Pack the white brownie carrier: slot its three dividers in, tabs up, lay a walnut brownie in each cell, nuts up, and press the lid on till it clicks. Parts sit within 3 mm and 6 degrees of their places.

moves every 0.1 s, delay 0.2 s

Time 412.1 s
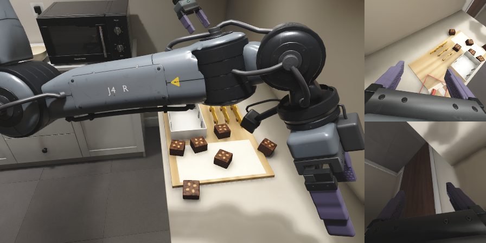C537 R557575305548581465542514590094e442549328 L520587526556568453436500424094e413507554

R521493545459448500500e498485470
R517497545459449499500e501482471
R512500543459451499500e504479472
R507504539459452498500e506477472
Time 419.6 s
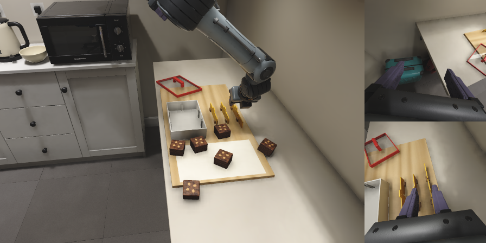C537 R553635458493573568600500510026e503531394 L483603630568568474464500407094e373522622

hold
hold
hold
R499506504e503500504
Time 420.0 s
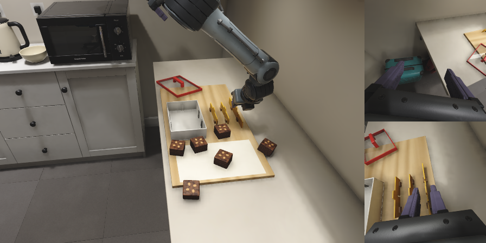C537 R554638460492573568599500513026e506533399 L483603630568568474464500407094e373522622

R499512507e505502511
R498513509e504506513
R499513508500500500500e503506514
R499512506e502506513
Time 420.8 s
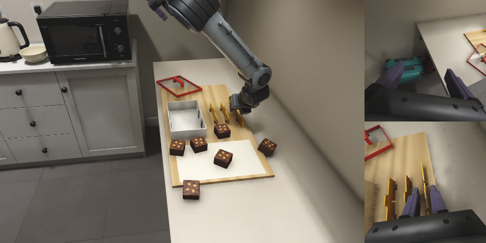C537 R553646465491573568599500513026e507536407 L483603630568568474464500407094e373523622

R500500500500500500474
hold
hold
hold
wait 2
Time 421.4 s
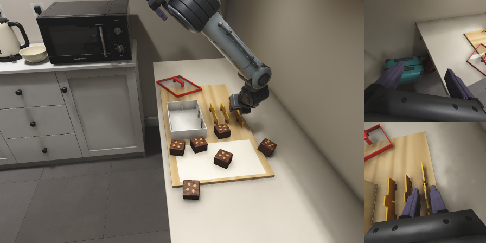C537 R554646465491573568599500513026e507536407 L483603630568568474464500407094e373522622

hold
hold
hold
hold
hold
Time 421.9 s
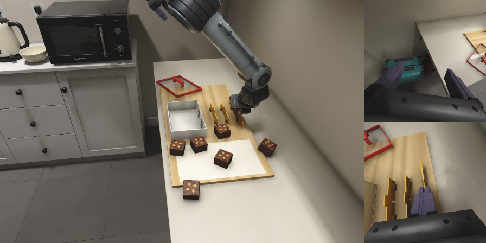C537 R554646465492573568599500513002e507536407 L483603630568568474464500407094e373522622

hold
R499501499
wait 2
R499493499
R499483500
R499473499
R497468499
R485472495
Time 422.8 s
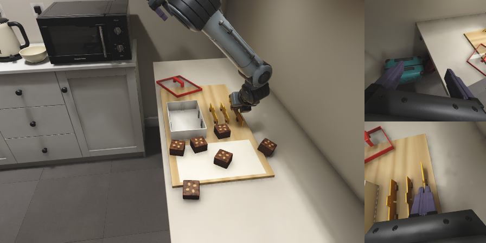C537 R554643465492573568599500513002e507534403 L483603630568568474464500407094e373523622

R469481491
R456492486
R452500485
R451503485
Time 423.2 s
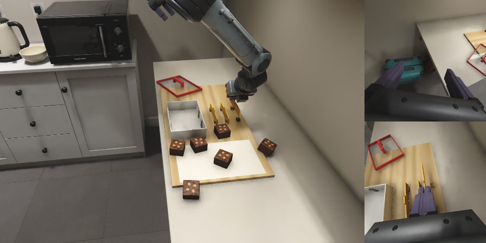C537 R546631462491573567599500513002e504525389 L484603630568568474464500407094e373523622

R451503485
R452503485
R455502486
R461502488
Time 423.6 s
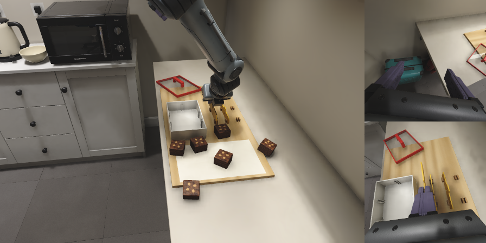C537 R525632456492573568599500513002e495520376 L483603630568568474464500407094e373522622

R469502490
R477501493
R484501496
R492501497
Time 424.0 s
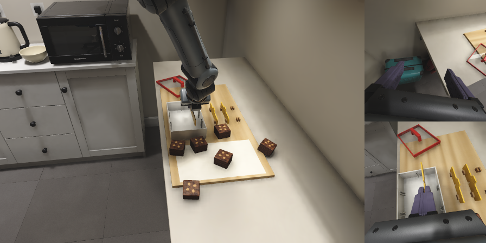C537 R506633450491573568599500513002e489515370 L483603630568568474464500407094e373522622

R498500499
hold
hold
hold
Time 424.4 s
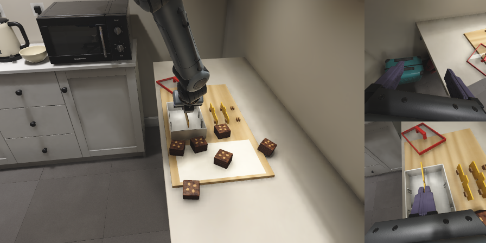C537 R503633449491573568599500513002e489515369 L483603630568568474464500407094e373522622

hold
hold
R501500501
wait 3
R500506499
R500512500
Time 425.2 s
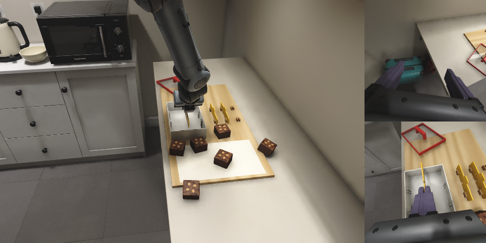C537 R503633449491573568599500513002e489515369 L483603630568568474464500407094e373523622

R499515500
R500516500499500500500
R501517499
R500516500
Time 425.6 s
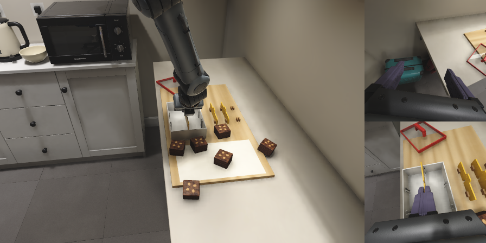C537 R503638449491573568599500513002e489520372 L483603630568568474464500407094e373522622

R500513500
R500509500
R500505500
hold
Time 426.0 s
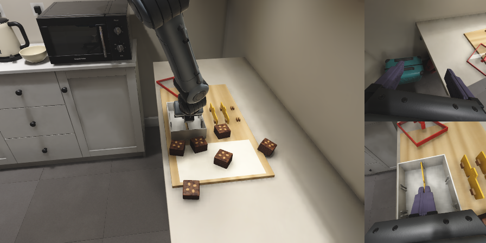C537 R503644449491574567599500513002e489524374 L483603630568568474464500407094e373522622

hold
R500500500500500500500
hold
hold
hold
R500500500500500500520
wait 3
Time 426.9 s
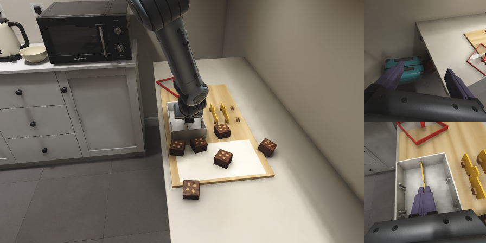C537 R503645449491573568599500513002e489525374 L483603630568568474464500407094e373523622

hold
hold
hold
R500492500
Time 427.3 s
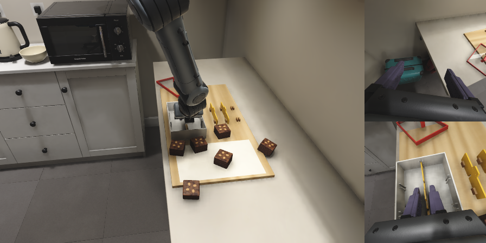C537 R503645449491573568599500513022e489525374 L483603630568568474464500407094e373523622

R500482499499500500504
R504474499
R509469502
R524478505
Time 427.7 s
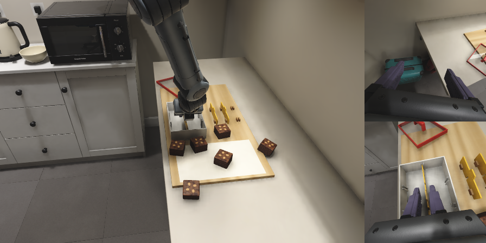C537 R503640449491574567599500513022e489521373 L483603630568568474464500407094e373522622

R540491507
R548499509
R550501509
R547502508
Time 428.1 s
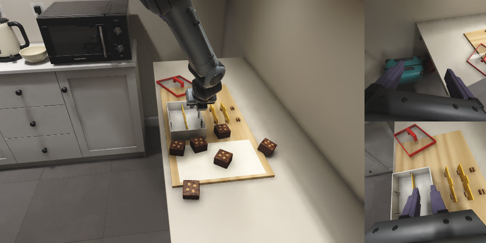C537 R516632451491574567599500513026e491516372 L483603630568568474464500407094e373523622

R543503508
R535507506501500500500
R526511505
R517512503
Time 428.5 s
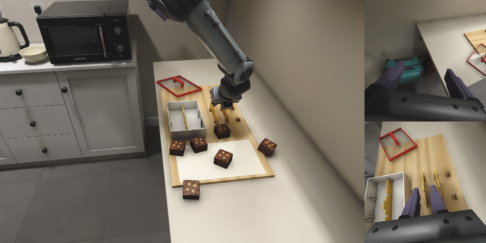C537 R536633455491573567599500513026e498522380 L483603630568568474464500407094e373522622

R511510502
R506505501
R502502500
hold
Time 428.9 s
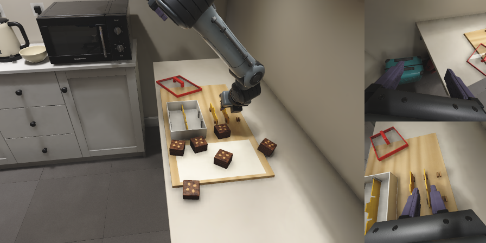C537 R543638456491573568599500513026e502528388 L483603630568568474464500407094e373522622

hold
R499506503
R499511506
R498513508
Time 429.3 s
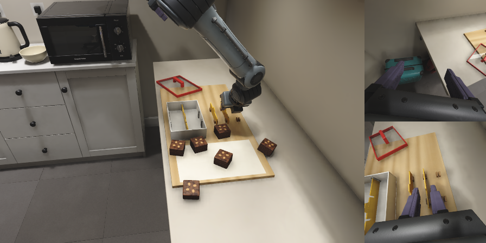C537 R544639456491573568599500513026e502529390 L483603630568568474464500407094e373522622

R499512507
R499511505
R500508504
R499504503
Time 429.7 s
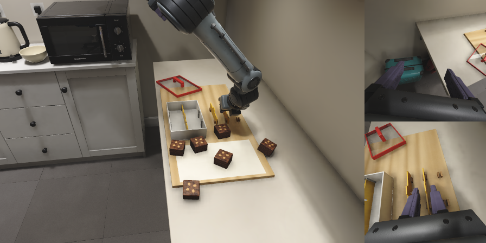C537 R543644459491573568599500513026e502532393 L483603630568568474464500407094e373523622

hold
hold
R501499500500500500474
hold
R500500500
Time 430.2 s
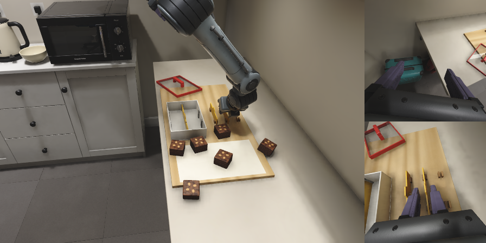C537 R543646460491573568599500513026e502534395 L483603630568568474464500407094e373523622

hold
hold
hold
hold
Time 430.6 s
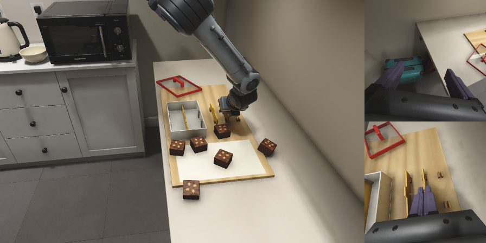C537 R543645460491573568599500513003e502534395 L483603630568568474464500407094e373523622

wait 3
R499500500
hold
hold
R499492500
R499483500
R499474499
R499469500500501500500
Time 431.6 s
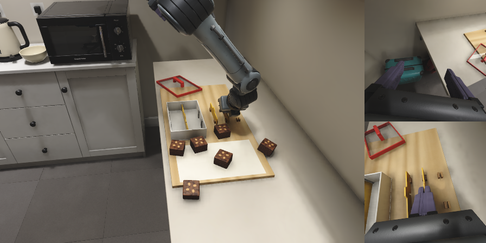C537 R543644460491573568599500513002e502533394 L483603630568568474464500407094e373523622

R495472500500506500500
R489480500500512500500
R484491499500516500500
R485498500500518500500
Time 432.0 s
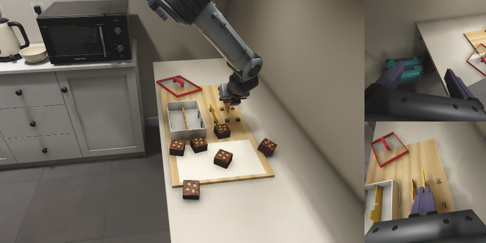C537 R542632460494573568600500509002e500525385 L484603630568568474464500407094e373522622

R485501500501518500500
R485501499501518499500
R484501499500517499500
R484501499500517500500
